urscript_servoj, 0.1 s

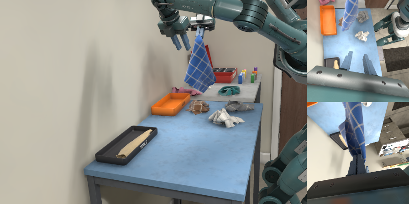R joints 148 -2 -147 78 26 55 108, 476 95 384, 1 66 -75, -100 3 1, 2. L joints 131 48 -121 63 146 -105 -90, 480 310 383, -15 -51 -85, -95 31 -1, 32. Torso joints 372. Base. Camera 124 1398 499, 40 -87 -28, -92 -40 -7
servoj([2.5861, -0.0429, -2.5622, 1.3535, 0.4476, 0.9624, 1.8880]) # right
rq_move(251) # right
servoj([2.2896, 0.8383, -2.1173, 1.0974, 2.5492, -1.8262, -1.5735]) # left
rq_move(181) # left
set_torso([0.372])
set_base([0.000, 0.000, 0.0000])

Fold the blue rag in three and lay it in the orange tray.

servoj([2.5856, -0.0428, -2.5617, 1.3529, 0.4472, 0.9634, 1.8870]) # right
rq_move(255) # right
set_base([0.000, 0.000, 0.0001])
